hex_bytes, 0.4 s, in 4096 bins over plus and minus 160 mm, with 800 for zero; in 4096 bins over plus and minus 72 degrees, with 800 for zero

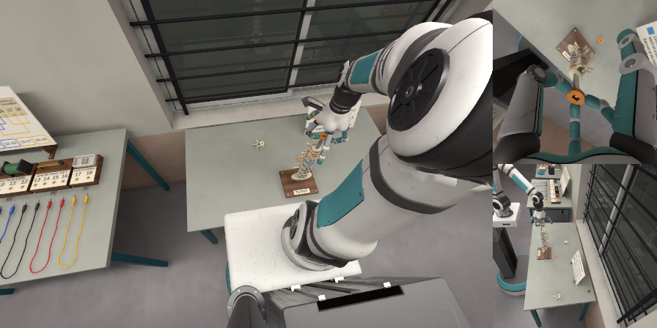R 267 587 424, 0 100 0, 100 0 5, 29, tips 0 -21 132, 94 -30 143, 14 19 132, -13 19 132, -93 -30 143. Base. Camera 981, 0 88 48, 100 0 0

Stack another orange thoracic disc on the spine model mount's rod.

808801924800800800E88800800800800800800800800800800800800800800800800800800
